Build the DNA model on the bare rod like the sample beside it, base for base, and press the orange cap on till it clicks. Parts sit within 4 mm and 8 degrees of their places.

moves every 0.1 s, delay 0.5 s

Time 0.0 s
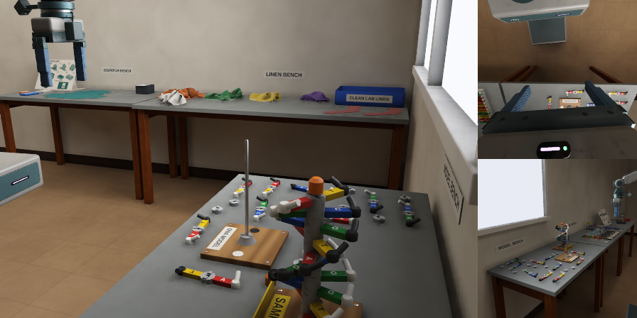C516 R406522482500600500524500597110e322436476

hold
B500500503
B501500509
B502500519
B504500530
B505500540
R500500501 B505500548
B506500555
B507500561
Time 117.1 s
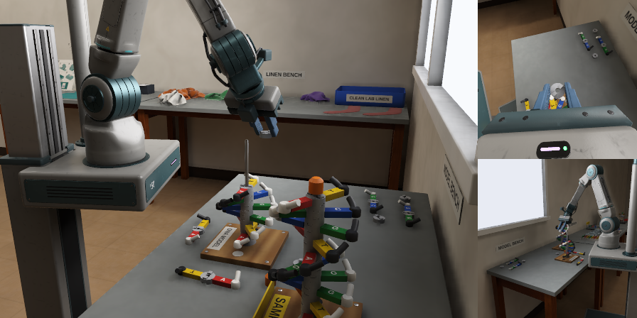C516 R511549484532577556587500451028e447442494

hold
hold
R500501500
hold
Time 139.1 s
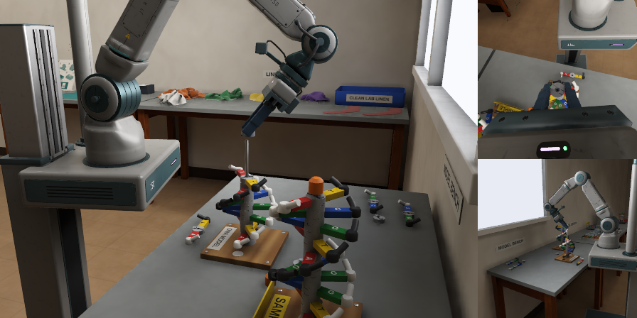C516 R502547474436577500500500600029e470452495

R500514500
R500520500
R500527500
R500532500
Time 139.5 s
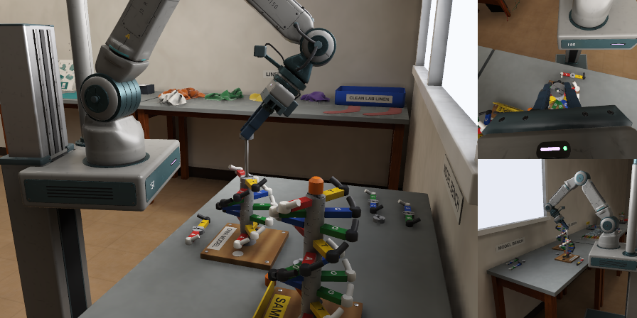C516 R501550474436577500500500600029e471452494

R500531500
R500525500
R500517500
R500511500
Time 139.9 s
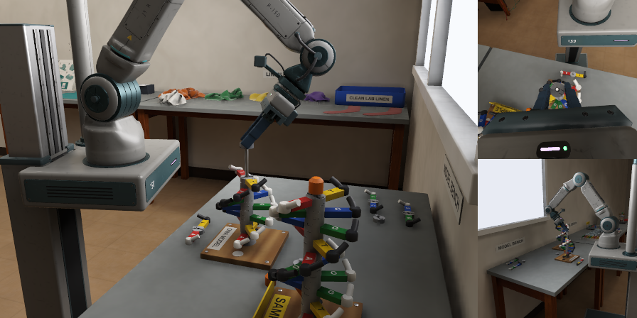C516 R501557474435576500500500600029e475455493

R500506500
hold
hold
R500500500500500500514
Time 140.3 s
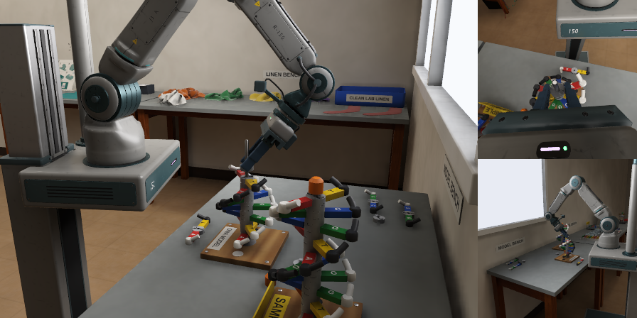C516 R501569474435576500500500600029e481460491

hold
hold
hold
hold
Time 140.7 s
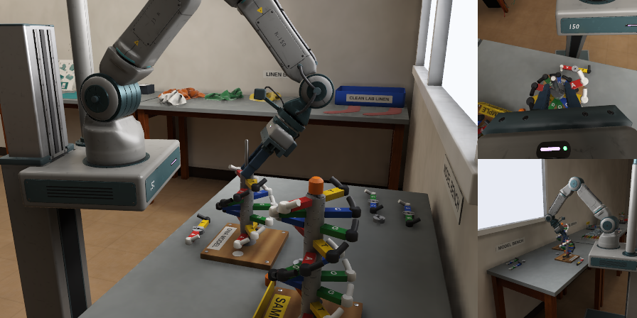C516 R501571474436577500500500600029e481461491

hold
R506490500
R514480501500502500500
R527475505500508500500
R540477509500515500500
R549485513500522500500
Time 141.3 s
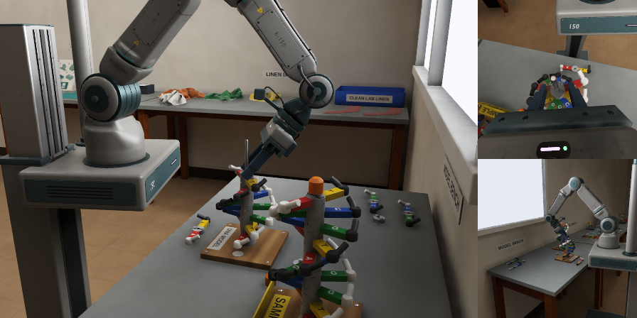C516 R501571474436576500500500600043e481461491

R553494517500528500500
R553501519500531500500
R553506519500532500500
R551513520500532500500
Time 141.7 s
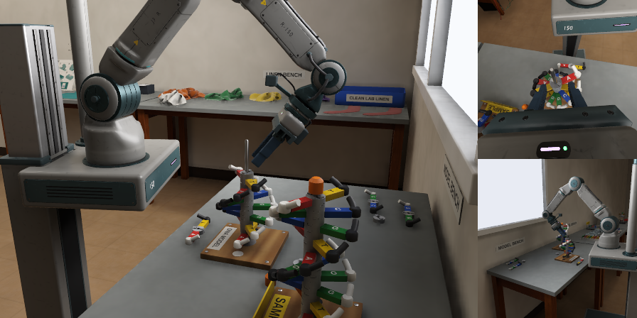C516 R512562476436577507512500599043e483462491

R550520521501532499500
R549524522501532499500
R548525522500532500500
R548525522500532500500
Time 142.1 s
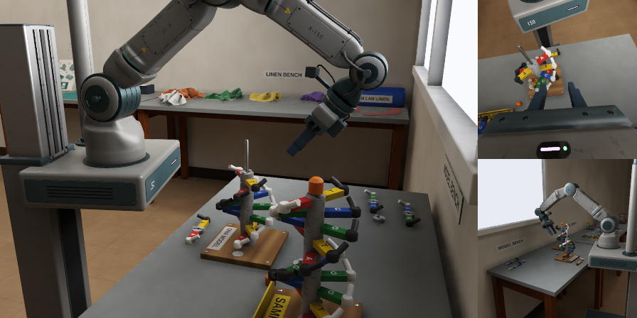C516 R535561484445577533552501586043e493474488

R549524521500532499500
R550523520500532499500
R550522520500532499500
R550523521500532499500
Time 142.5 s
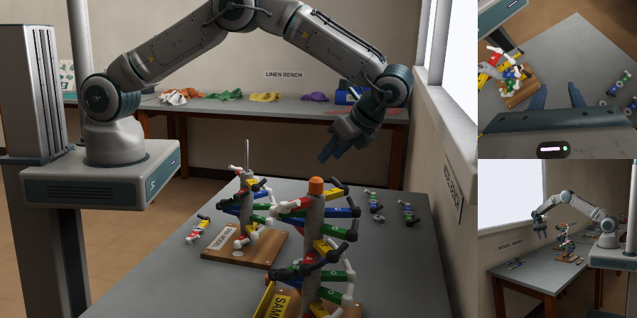C516 R555570493465576554584501554043e500486486

R550525521500532499500
R550527520500532499500
R548527519500532499500
R545527517500529499500
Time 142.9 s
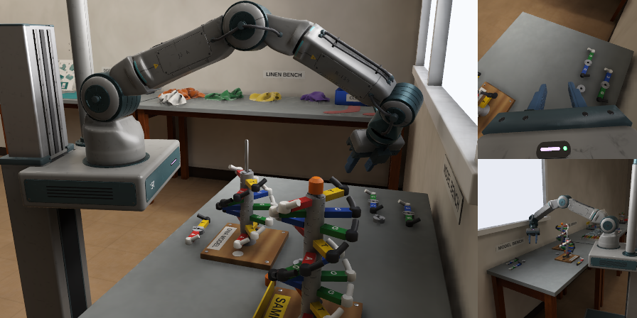C516 R576579501492577564599501511043e505494486

R540527515500526499500
R533526512500522500500
R525522509499517500500
R515517506499511499500
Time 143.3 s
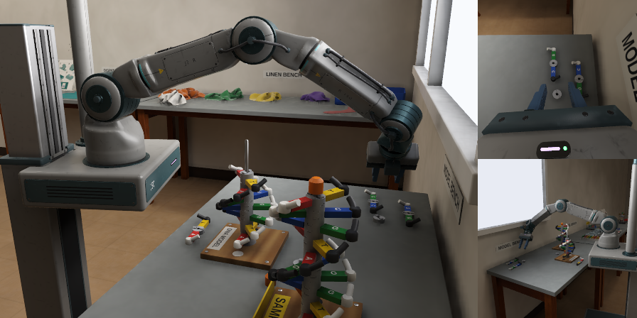C516 R597590510521576561594501467043e509502491

R507513502500506499500
R503507500
hold
hold
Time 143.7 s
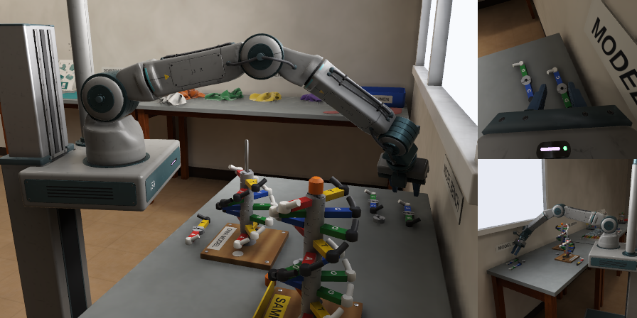C516 R611600516538577551580501439043e513511498

hold
hold
R500513500
R500524500
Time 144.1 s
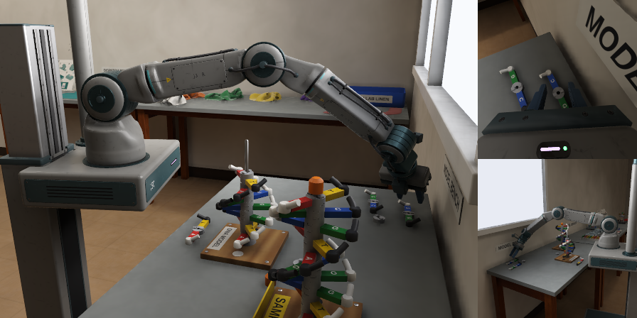C516 R613603516542576549576500435043e513513499

R500527500
R500520500
R499512500
hold
hold
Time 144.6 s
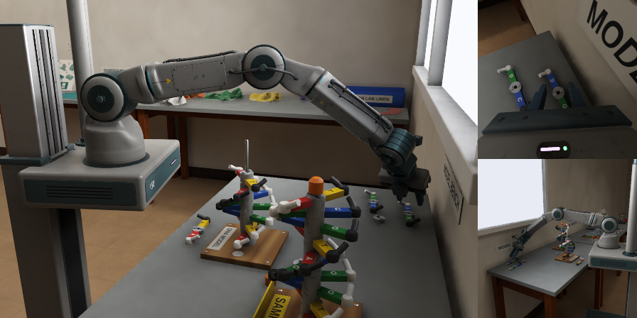C516 R613608516542576549576500435043e514517498

R500499500500500500460
R500500500500500500460
R500500500500500500471
hold
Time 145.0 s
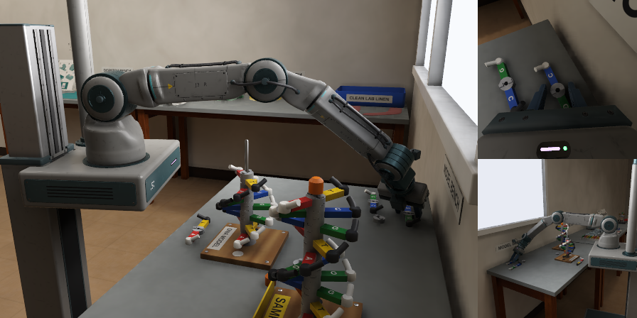C516 R613614516542576549576500435043e515522498

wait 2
R498488499
R494475498499498500500
R481462493499494500500
R467458488500490501500
R457457483501486501500
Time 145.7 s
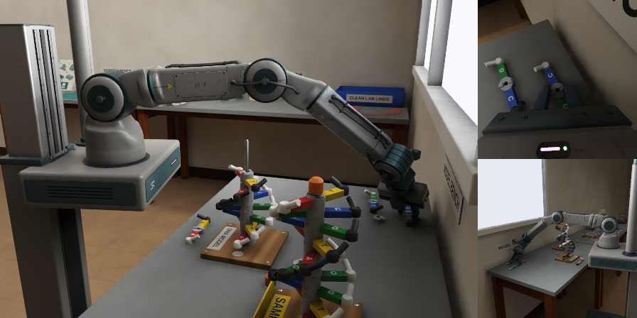C516 R613614516542576549576500435029e515522498

R451459481500484501500
R448461480500483500500
R447461481500482500500
R446463480500482501500
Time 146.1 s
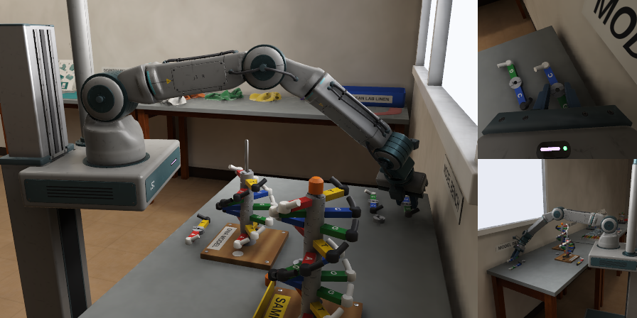C516 R608603515539577551580499440029e511505495

R445465480500482501500
R444467479501482501500
R443467479501482501500
R444467479500481501500
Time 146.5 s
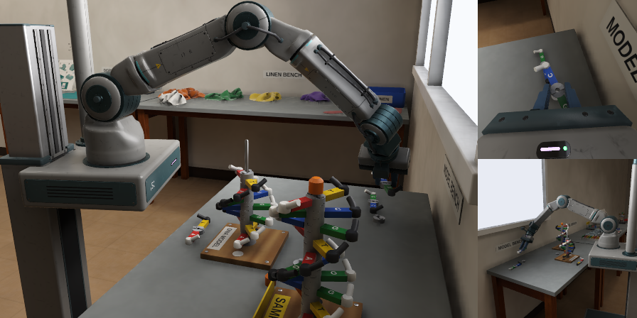C516 R587585507527577558591499459029e501485488

R444467479500481501500
R444467478500482501500
R444467478500482501500
R443467479500481501500
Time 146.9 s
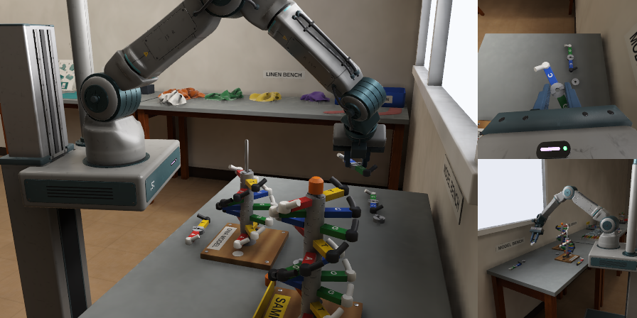C516 R564571498512576563599499483029e489471484

R443470479500481501500
R444477478501482501500
R447485479501482501500
R455495482500484501500
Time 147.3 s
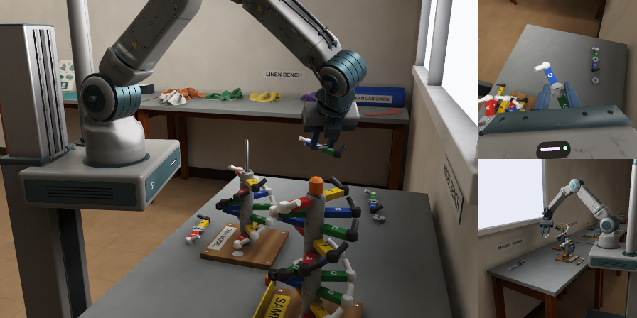C516 R541557489495577564600499509029e476460483

R465503487500487501500
R476507491500491501500
R485507494500494501500
R493504497
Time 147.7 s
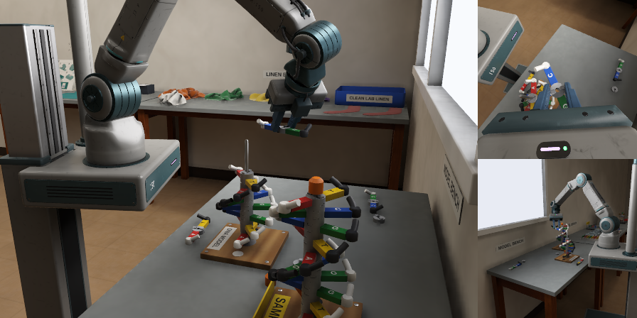C516 R517545480478576561594499535029e465452483

R498501499
hold
hold
hold
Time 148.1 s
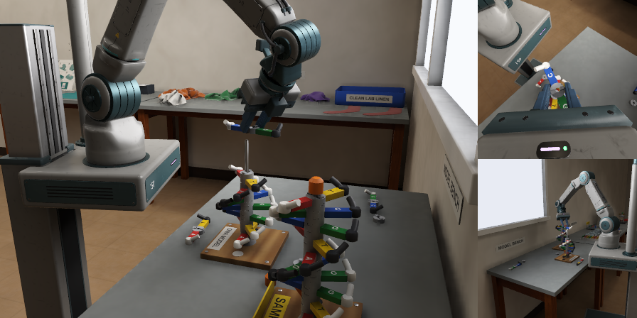C516 R504546475468576556587500550029e463451483

R499502501
R498503502
R498505502
R500506501
R500507500
R500509500
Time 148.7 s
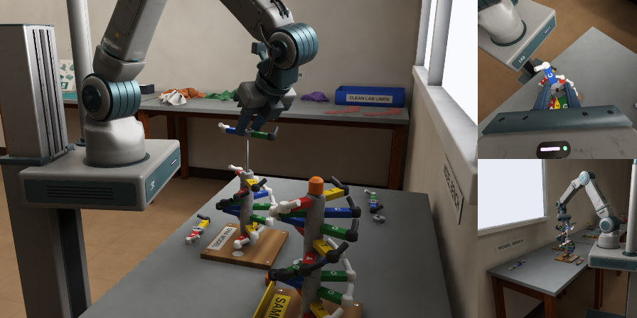C516 R503547475467576556586500551029e463451483

R500517500
R500525500
R500532500
R500532500
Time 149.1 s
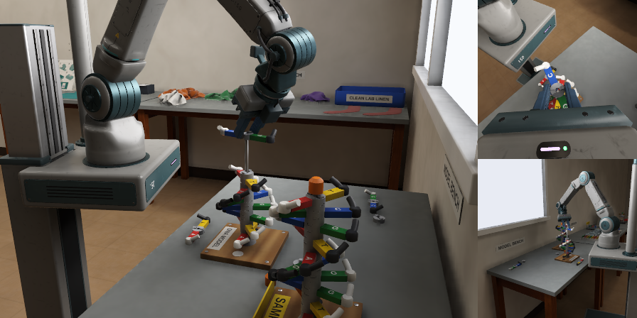C516 R502550475467576556586500551029e464452482

R500526500
R500517500
R500508500
hold
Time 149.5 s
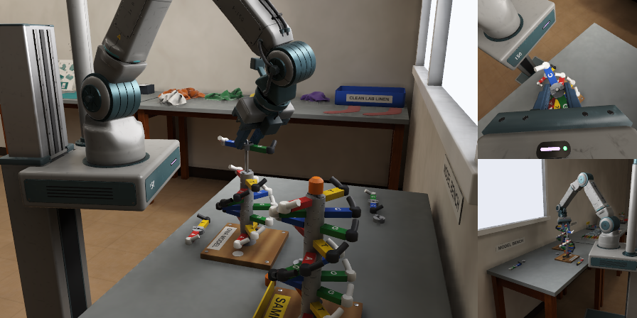C516 R502558475467576556586500551029e468455479

hold
hold
R500500500500500500514
hold
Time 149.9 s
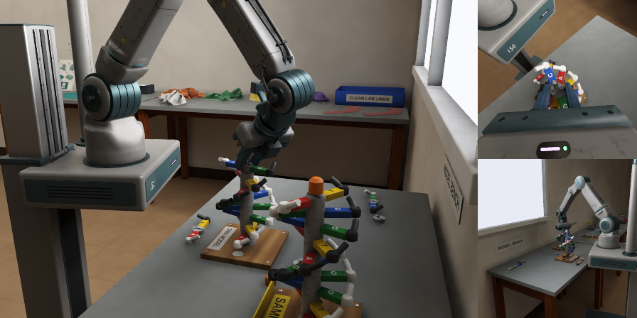C516 R502568476467576556586500551029e472459477

hold
hold
hold
hold
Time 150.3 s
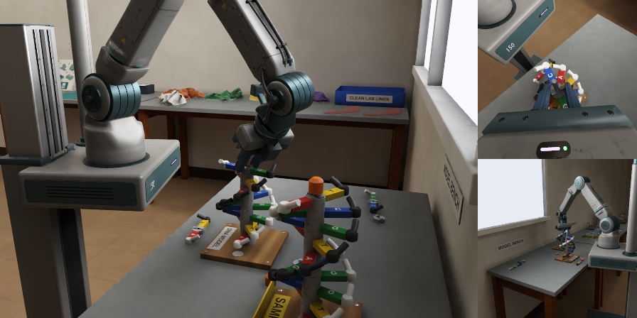C516 R502568475467576556586500551030e472459477

R503489495
R509478489500501500500
R521471483499503499500
R533471480499505499500
R545478485498508499500
R553489495497511499500
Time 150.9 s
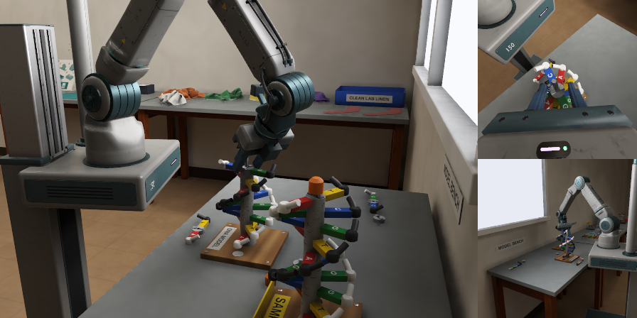C516 R503566475467576556586500551043e471458477

R557503510497513498500
R558513523497514498500
R556522530496515499500
R553528534496515499500
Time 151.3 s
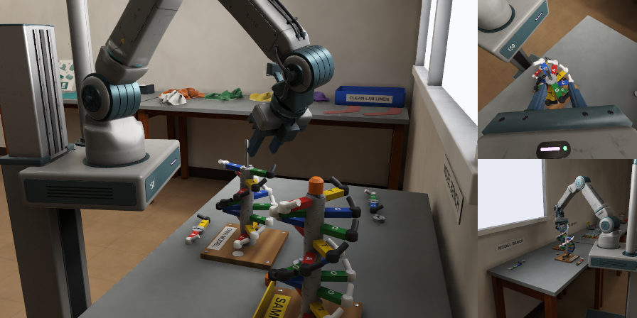C516 R516555467472578557590500545043e472460476

R551533534496514498500
R549535534496514498500
R548536534496514499500
R548537534496514499500
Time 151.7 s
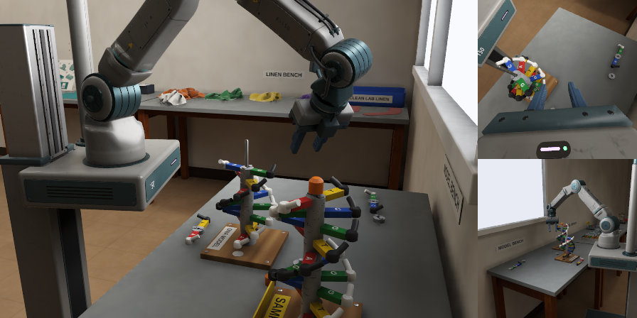C516 R540559475484581557597500526043e482467478

R548539533496514499500
R546540532496513499500
R543540530497512500500
R538538527497511500500
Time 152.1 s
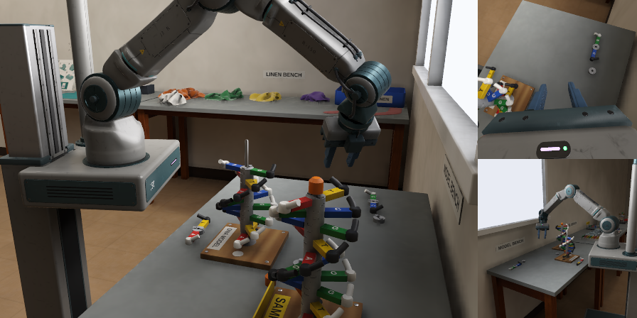C516 R560573489496584554600500506043e493476484

R530535521497509499500
R522530515498507499500
R513522509
R506515505499502500500
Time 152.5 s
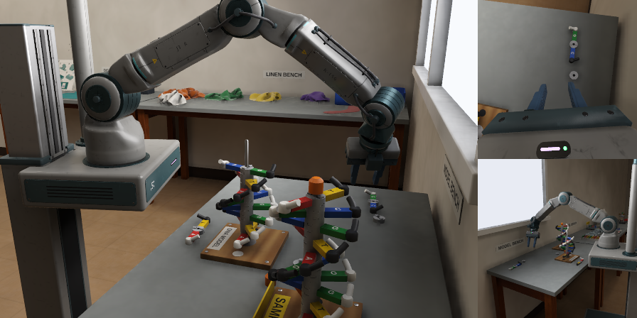C516 R580589502505587549599501488043e504490492

R502507502
hold
hold
hold
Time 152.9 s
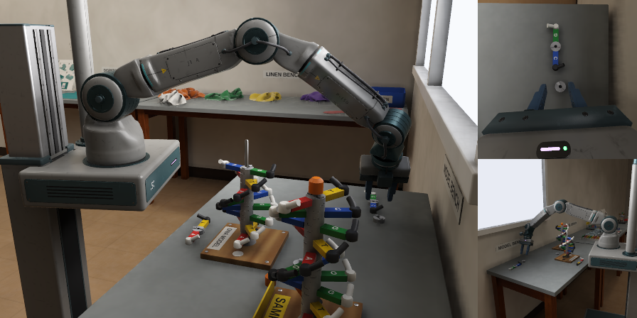C516 R590602509510588546598500478043e510503496

hold
R500513500
R500525500501500500500
R500528500
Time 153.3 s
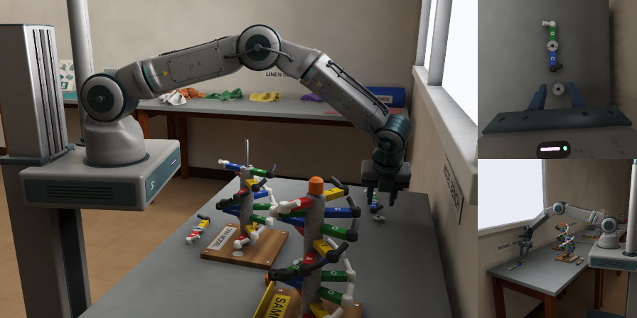C516 R590603510510588545597500478043e511504497

R500521500
R500511501
hold
R500500500
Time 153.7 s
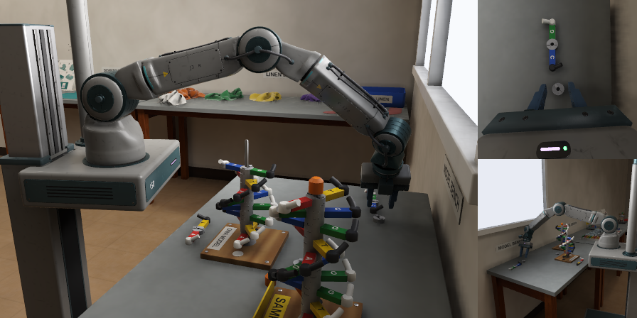C516 R590609510510588546597500478043e512508496

R499500500500500500460
R500500500500500500460
R500500500500500500471
hold
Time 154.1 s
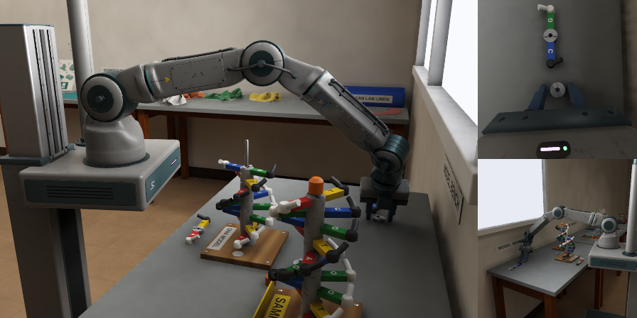C516 R590614510510588546597500478043e513512496

hold
hold
hold
hold
R499488499
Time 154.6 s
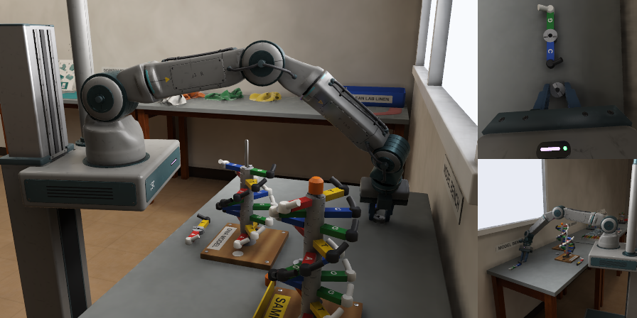C516 R590614510510588546597500478029e513512496

R495476498
R485464495500502499500
R474459492500503500500
R464456488500503500500
R457458485500503501500
R453459484500504501500
R451460484500504501500e463449499
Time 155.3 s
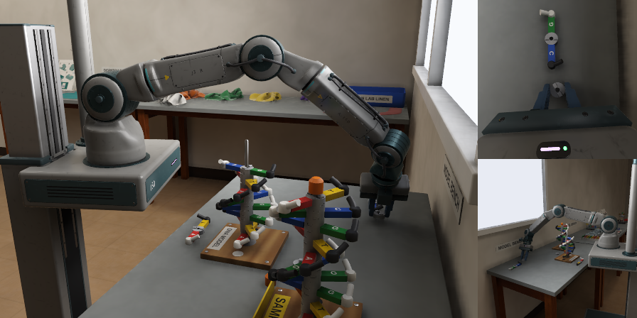C516 R589608509511588546597500477029e510503495

R451462484500504501500
R450464484500504501500
R450465483500503501500
R449464482500504501500
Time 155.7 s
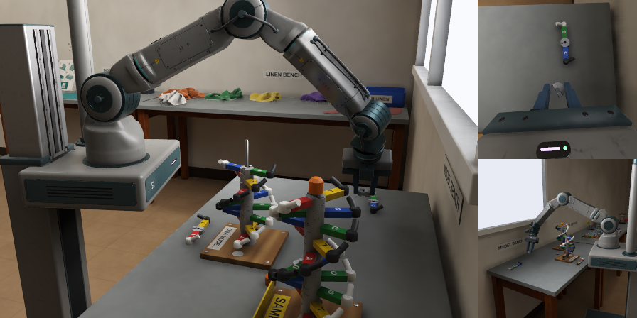C516 R573590504514588545596499472029e497478493

R449465482501504500500
R449466482501504500500
R449467481500504501500
R449468481500504501500
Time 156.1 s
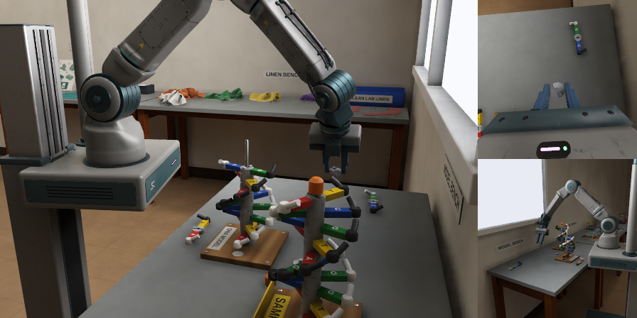C516 R552574497517588544594499466029e480459493

R452474479500503501500
R456481477500503501500
R464488477
R472492480500502501500
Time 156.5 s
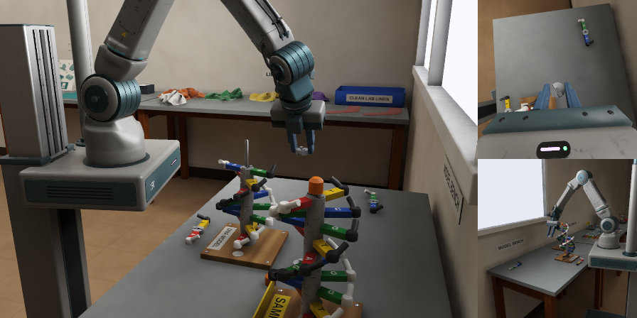C516 R531559490520588543592499460029e459446495

R481496485
R489499490
R495500495
hold
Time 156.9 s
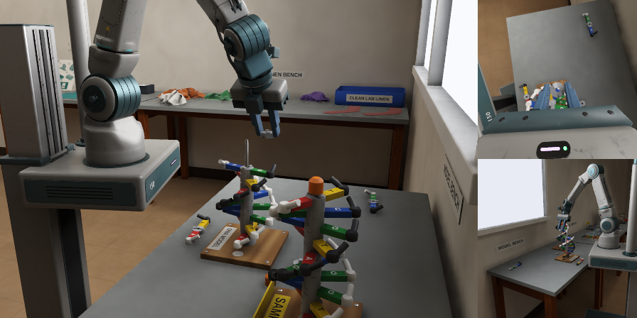C516 R511549481522588542590499456029e444440498

hold
hold
hold
R500502500
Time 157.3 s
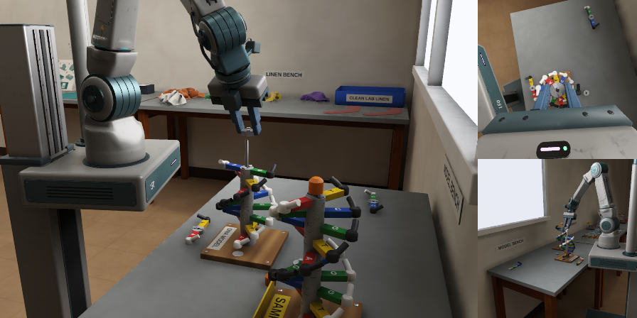C516 R504548475521588542589500455029e441440497

R499503500
R499505500
R500506500
R500507500
R500509500
R500515500
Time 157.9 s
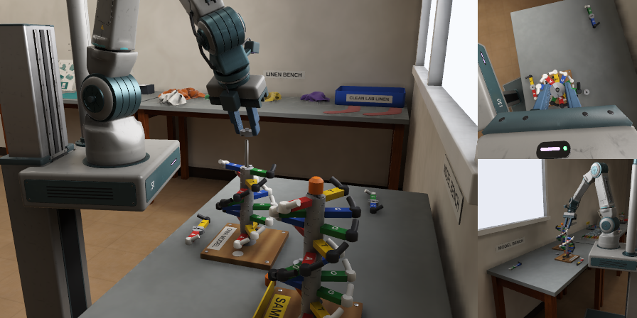C516 R504548475521588542589500455029e442440497

R500522500
R500527500
R500527500
R500521500
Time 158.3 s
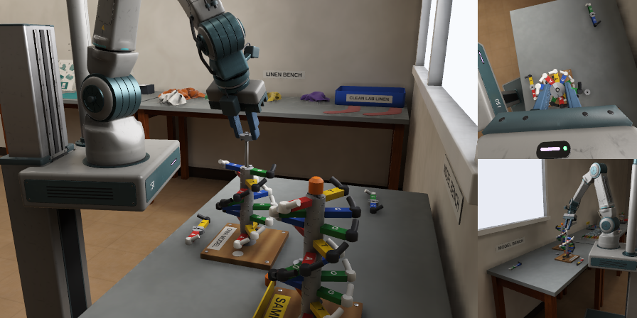C516 R503551475521588542589500455029e444441496

R500513500
R500506500
hold
hold
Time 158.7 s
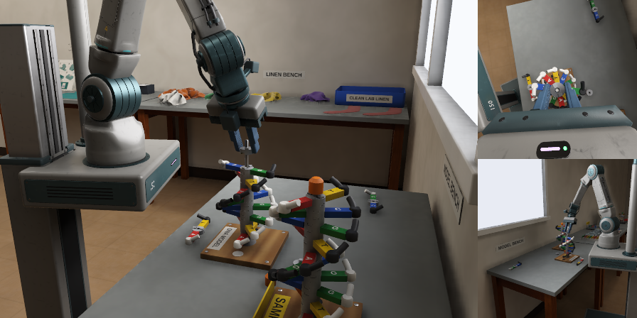C516 R503561475521588542589500455029e450443492

hold
R500500500500500499514
hold
hold
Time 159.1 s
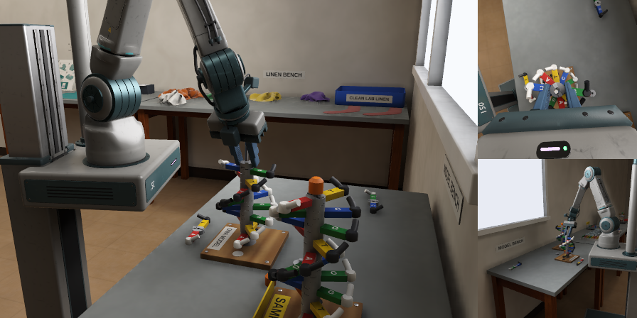C516 R503566475521588542589500455029e453445490

hold
hold
hold
R497489495
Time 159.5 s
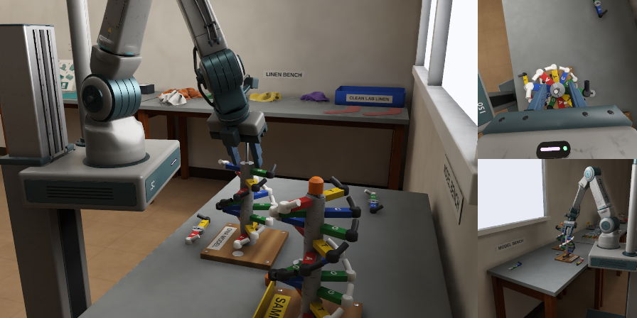C516 R503566475522588542589499455043e453444490

R495479488500499501500
R495474477500495501500
R499476469500492500500
R509484470501489500500
R520492479501488500500
R537497494500489500500
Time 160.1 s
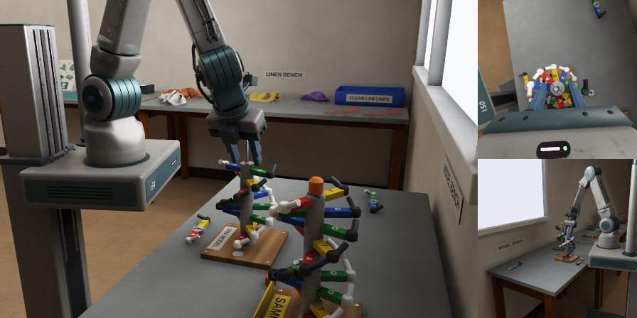C516 R502561473521588542589500455043e450443491

R549499508500491500500
R555502521500494500500
R557506529500496500500
R554511535
